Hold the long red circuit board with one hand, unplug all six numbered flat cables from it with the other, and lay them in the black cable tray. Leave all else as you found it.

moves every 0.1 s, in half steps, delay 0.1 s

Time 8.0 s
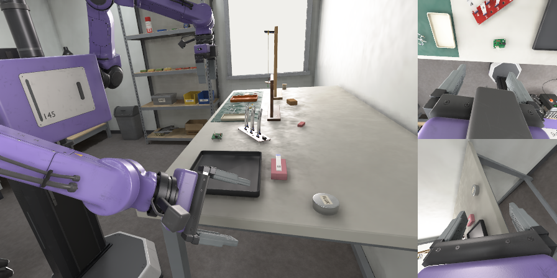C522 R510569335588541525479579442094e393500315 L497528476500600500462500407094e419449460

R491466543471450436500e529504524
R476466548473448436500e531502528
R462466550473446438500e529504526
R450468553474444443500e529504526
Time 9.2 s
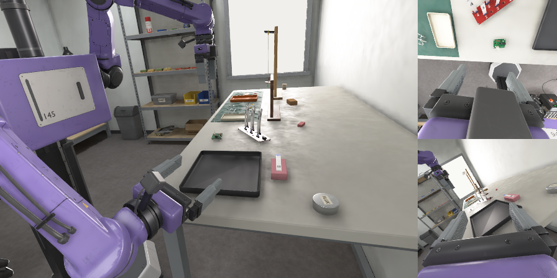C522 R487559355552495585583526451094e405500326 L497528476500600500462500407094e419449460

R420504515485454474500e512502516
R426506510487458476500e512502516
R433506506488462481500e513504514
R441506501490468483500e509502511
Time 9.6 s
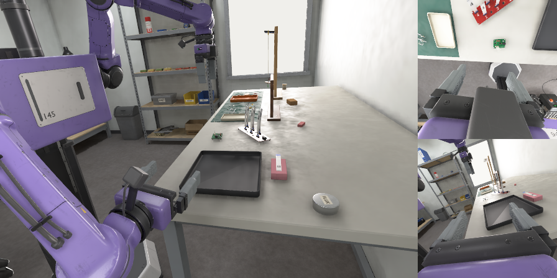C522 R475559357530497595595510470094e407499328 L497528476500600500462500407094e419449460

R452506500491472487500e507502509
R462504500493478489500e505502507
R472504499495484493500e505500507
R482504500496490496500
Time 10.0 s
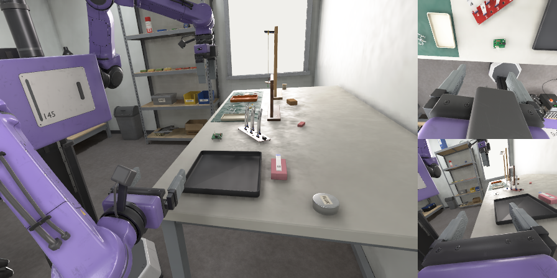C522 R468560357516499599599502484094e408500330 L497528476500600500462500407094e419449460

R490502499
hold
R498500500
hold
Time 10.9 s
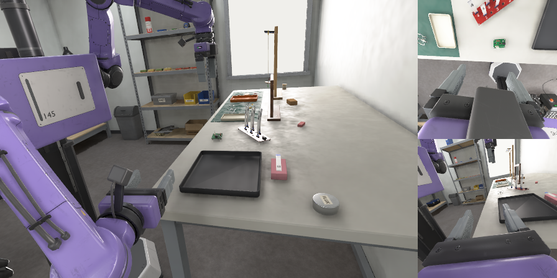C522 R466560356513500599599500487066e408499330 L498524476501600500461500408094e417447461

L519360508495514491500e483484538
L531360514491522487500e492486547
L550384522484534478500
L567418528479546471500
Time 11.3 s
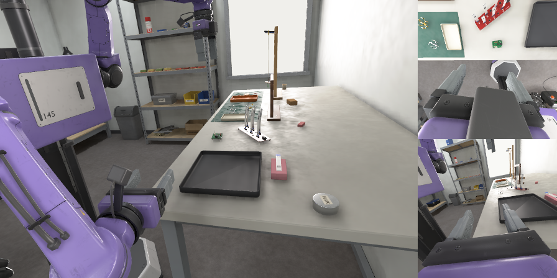C522 R466560356513500599599500487066e408499330 L501504477506600497454500411094e415445468

L579452533472556467500
L586476536470560464500
L587488534466562466500
L587498534464562468472
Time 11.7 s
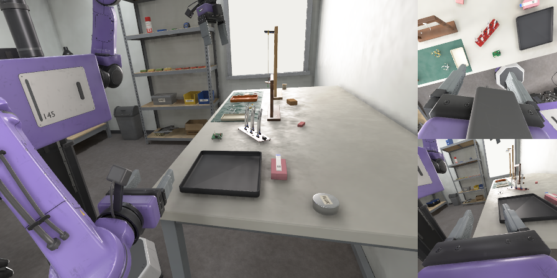C522 R466560356513500599599500487066e408499330 L511496481517597482434498425094e419444479

L583518532461562469500
L577544531463558472500
L560582525470546478500e565550580
L540616517478530485500e552544554
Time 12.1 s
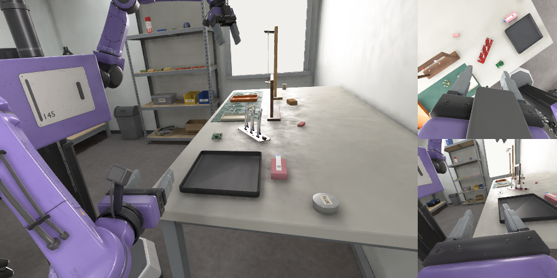C522 R466560356513500599599500487066e408499330 L525498486521587455411498454066e431451500

L523638509487518490500e541536531
L512650503493510495500e536532522
L508654503496506496500e538532519
R500500500 L506656503496504498500e542538519
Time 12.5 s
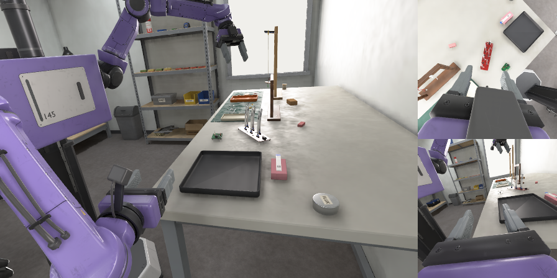C522 R466560356513500599599500487066e408499330 L529518488520582446406500465066e438457504

L506656503496504498500e544544519
L504656502496504498500e548552520
L504654502498504498500
L502652502498504500500
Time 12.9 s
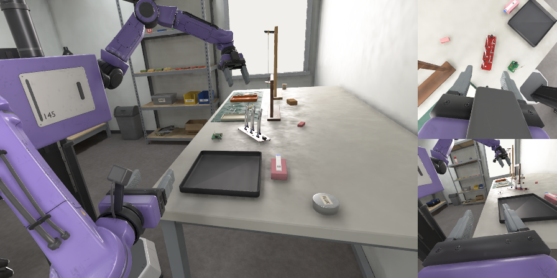C522 R466560356513500599599500487066e408500330 L530542488520580444406500467066e445464507

L502634502
L500612502
L500578502
L500550502
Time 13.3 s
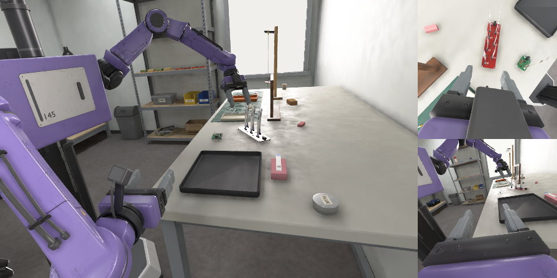C522 R466560357513500599599500487066e408500330 L530562489518580443405499469066e451473510

L500526500
L498514500
hold
hold
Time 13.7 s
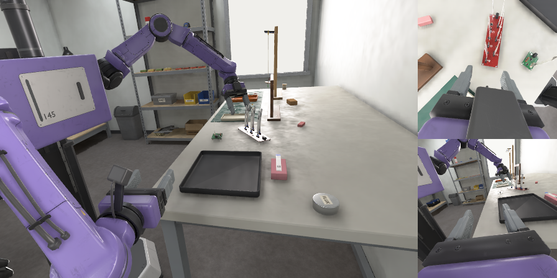C522 R466560356513500599599500487066e408500330 L530567489519580443405500468066e452474511

hold
L500500500
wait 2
L502500486
L501502472
L503502460
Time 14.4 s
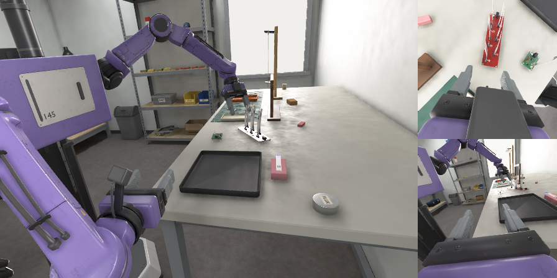C522 R466560357513500599599500487066e408500330 L530567488519580443405500468066e452474510

L503502456
L502502462e505494478
L501502470e504494480
L500502480
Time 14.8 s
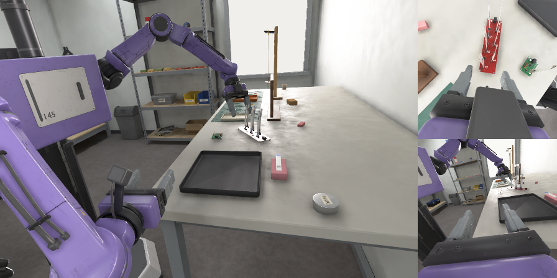C522 R466560356513500599599500487066e408500330 L531568482519580443405500468066e453474507

hold
hold
L500500498
hold
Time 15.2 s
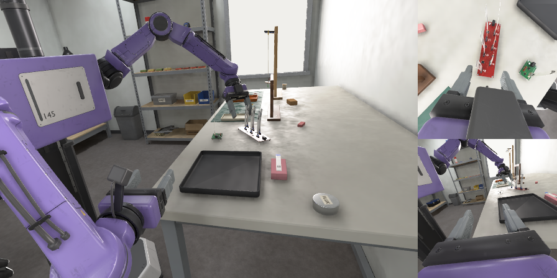C522 R466560357513500599599500487066e408500330 L531568480519580443405500468066e454474506

hold
L503524490
L504548482500498498500
L504568480
L504570484
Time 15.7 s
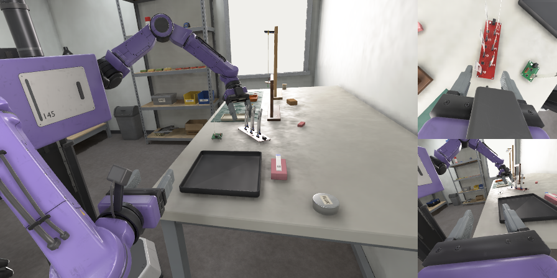C522 R466560356513500599599500487066e408500330 L532573478519580443405500468066e456477506

L503554490
L501534494500500500500
L500516498
hold
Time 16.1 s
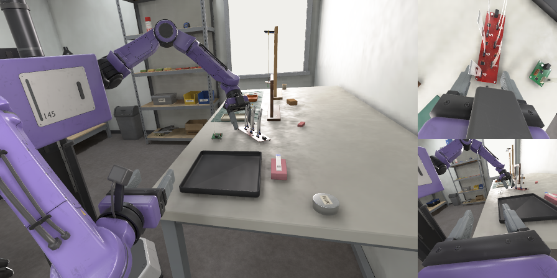C522 R466560357513500599599500487066e408500330 L532580477519580443405500468066e458481506

hold
L500500500500500500460
L500500500500500500460
L500500500500500500460
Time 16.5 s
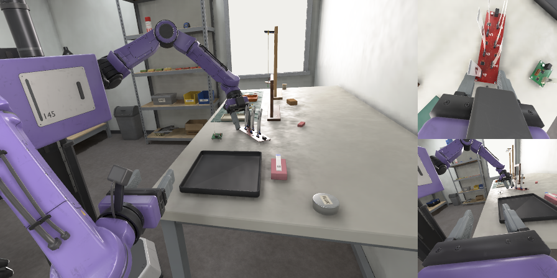C522 R466560356513500599599500487066e408500330 L532580477519580443405500468049e458481506

L500500500500500500490
L500500500500500500490
L500500500500500500490
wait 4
L500474500
L496448498
L484418482500502500500e469442486
L468402464500506500500e458426479
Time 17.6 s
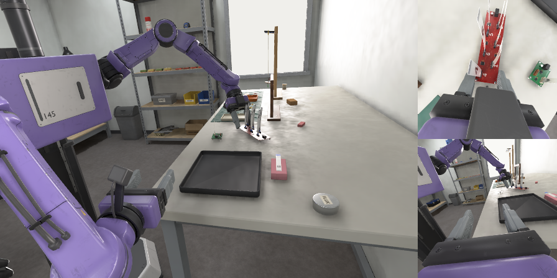C522 R466560357513500599599500487066e408500330 L532576477520580443405500468049e456477506

L447400437500512500500e449418472
L431404419500516500500e443418469
L419416404500518502500e439422467
L409424397500520502500e440428465
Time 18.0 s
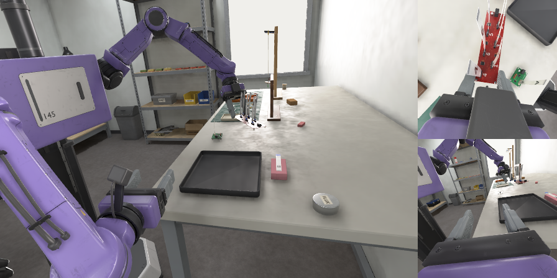C522 R466560356513500599599500487066e408500330 L525562468517580442404501473049e448465501

L404440390500522502500e442436463
L401452384498524500500e446446463
L397470381498524500500
L395482379500524500500
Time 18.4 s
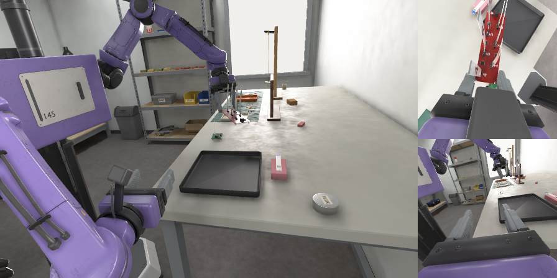C522 R466560356513500599599500487066e408500330 L511553451510580441401500483049e439455495

L395496379500524502500
L395506379500524502500e479480459
L395514379500522502500e487488458
L397522381500522500500e493492457
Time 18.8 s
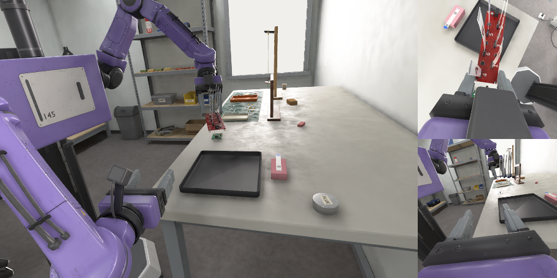C522 R466560356513500599599500487066e408500330 L495552433503580440400500495049e435452489

L397530383498522500500e501500456
L401536386498522500500
L411536399498520500500
L427532417498516500500
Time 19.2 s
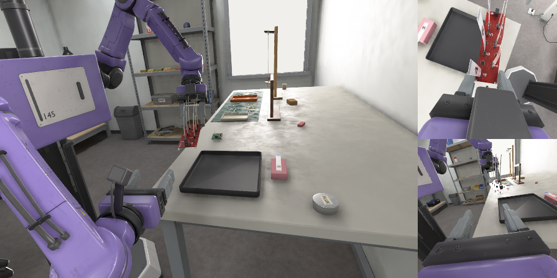C522 R466560356513500599599500487066e408500330 L480556415496580440400500507049e436452482

L450522446
hold
hold
L496500498500502502500
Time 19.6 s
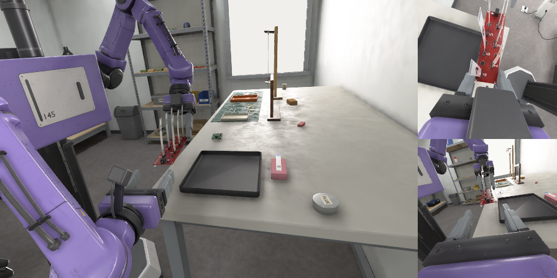C522 R466560356513500599599500487066e408500330 L473560406493580440401501512049e437453480

hold
hold
L500500500500500500500
R500500504
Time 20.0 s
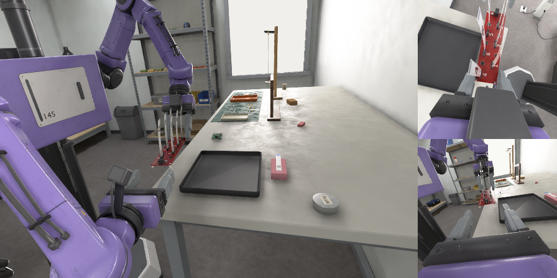C522 R466560356513500599599500487066e408500330 L472560406492580440401500513049e437453479

R502500520
R505500543
R510500572
R513498594e528474556
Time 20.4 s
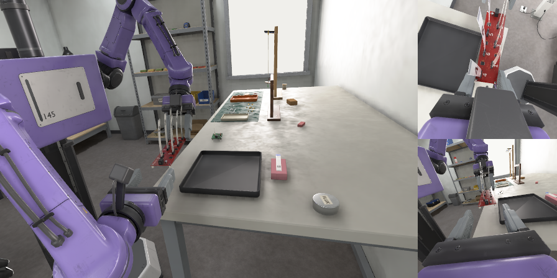C522 R466560360513500599599500487066e409498332 L472560406492580440401500513049e437453479

R513500610
R513500612
R513500600500500500500
R509500582
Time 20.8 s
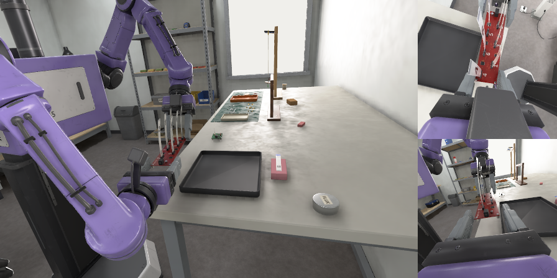C522 R468560376513500599599500487066e413494341 L472560406492580440401500513049e437453479

R506500555
R504500533
R502500516
hold
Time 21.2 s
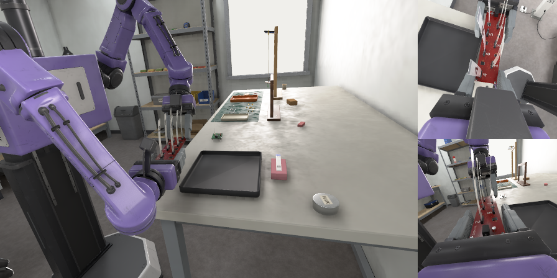C522 R469560385513500599599500487066e414493345 L472560406492580440401500513049e437453479

hold
R500500500500500500460
R500500500500500500460
R500500500500500500460
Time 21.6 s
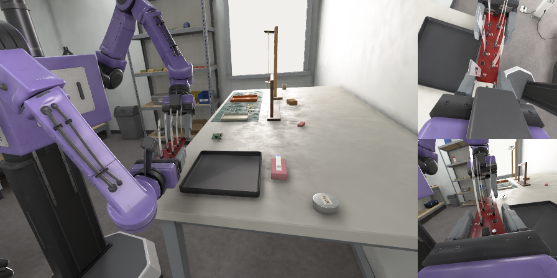C522 R470560385513500599599500487049e414493345 L472560406492580440401500513049e437453479

R500500500500500500490
R500500500500500500490
R500500500500500500490
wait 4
L500500500500500500515
hold
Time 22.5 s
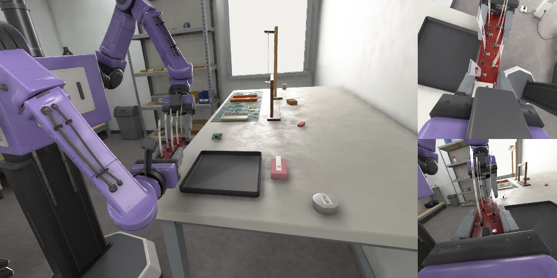C522 R470560385513500599599500487049e414493345 L472560406492580440401500513050e437453479

hold
hold
L499488506
L502466514
L505440527508500499464
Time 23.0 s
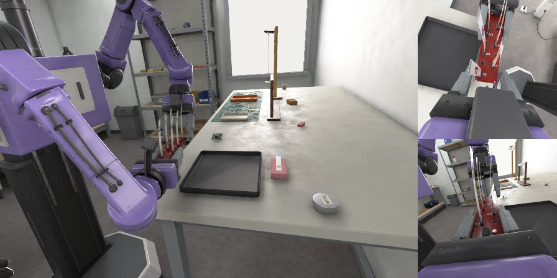C522 R470560385513500599599500487049e414493345 L472558406492580440401500513064e436453480

L510416537521500496500e405452471
L513410540539500494500
L516414534555500492500
L519424528567500492500
